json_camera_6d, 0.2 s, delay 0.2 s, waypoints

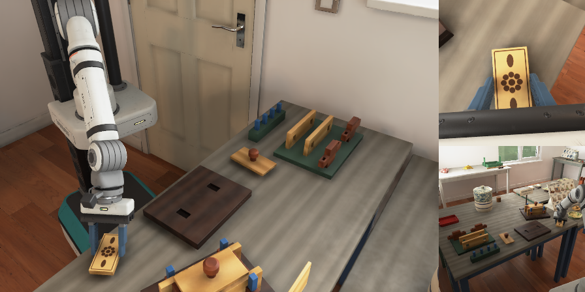R -261 244 855, -3 99 13, -100 -4 6, 54. Base. Camera 723, 0 -81 -58
{"arm": {"position": [-0.261, 0.244, 0.855], "rotation": [-0.064, 0.132, -0.989, -0.997, -0.041, 0.059], "gripper": 0.054}, "base": [0.000, 0.000, 0.000]}

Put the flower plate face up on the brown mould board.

{"arm": {"position": [-0.220, 0.181, 0.853], "rotation": [-0.189, 0.121, -0.974, -0.977, -0.123, 0.174], "gripper": 0.044}, "base": [0.000, 0.000, 0.000]}
